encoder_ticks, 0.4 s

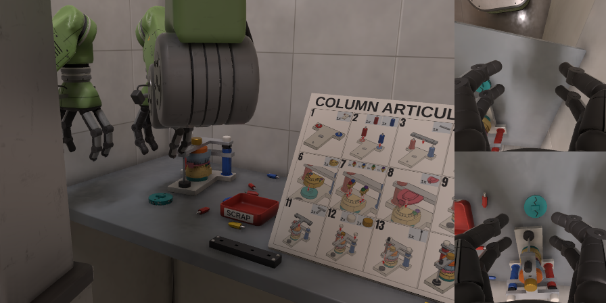R joints -30 -4 70 50 114 154 65, 468 26 128, 1 -1 -100, 18 98 -1, 55, tips 18 -35 147, 18 35 147, -18 35 147, -18 -36 146. L joints -2 -42 88 71 110 160 14, 404 188 126, 0 0 -100, 14 99 0, 74, tips 18 45 147, 18 -45 146, -18 -45 147, -18 46 147. Torso joints 751. Base. Camera -383 -356 364, 93 26 -25, 27 -96 1
1703,1997,2839,2621,3341,3805,2783,55,18,-35,147,18,35,147,-18,35,147,-18,-36,146,2027,1573,3047,2858,3297,3865,2202,74,18,45,147,18,-45,146,-18,-45,147,-18,46,147,751,0,0,2048

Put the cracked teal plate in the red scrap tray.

1693,2062,2601,2717,3487,3634,2905,55,18,-35,147,18,35,147,-18,36,147,-18,-36,146,2028,1571,3047,2859,3297,3865,2201,74,18,45,147,18,-45,146,-18,-45,147,-18,45,147,751,0,0,2048
